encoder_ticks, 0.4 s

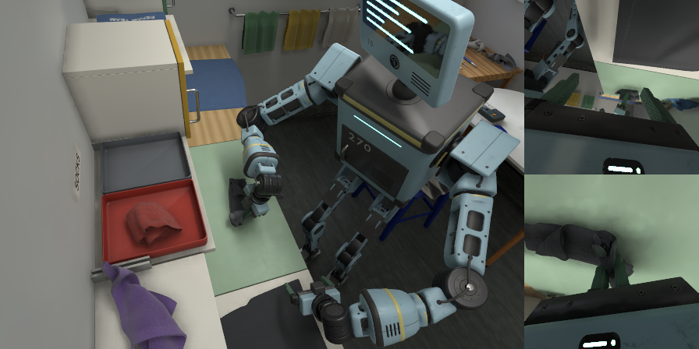R joints 69 34 -70 106 38 -102 74, 462 -205 36, 18 -28 -94, 23 95 -23, 10. L joints 87 34 -83 68 123 -76 -97, 502 134 79, -36 -66 -67, 88 -48 0, 110. Torso joints 443. Base. Camera 923 271 1012, -49 -45 -75, -75 66 10
2830,2436,1253,3255,2475,882,2892,10,3033,2437,1104,2820,3447,1188,940,110,443,0,0,2048

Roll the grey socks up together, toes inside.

2794,2492,1329,3312,2522,980,2927,6,3034,2438,1105,2821,3447,1188,941,110,443,0,0,2048
